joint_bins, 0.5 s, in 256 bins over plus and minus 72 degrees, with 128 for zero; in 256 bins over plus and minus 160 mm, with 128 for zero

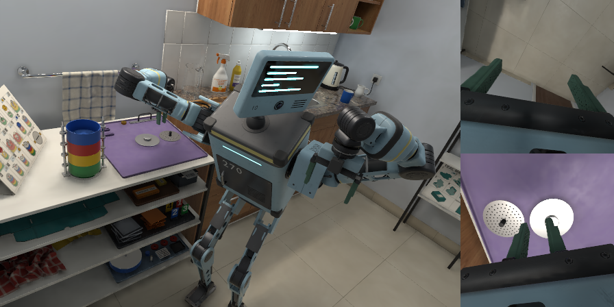R joints 147 46 74 126 -103 -74 -79, -42 -579 142, 0 -1 -100, 100 -7 0, 28. L joints 30 123 40 113 -41 108 -137, 305 341 425, 0 0 -100, 0 100 0, 110. Torso joints 387. Base. Camera 1134 427 921, -78 -38 -50, -53 82 20

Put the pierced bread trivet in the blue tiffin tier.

134 163 121 106 137 125 136 65 128 128 128 128 128 128 128 255 128 128 128 128
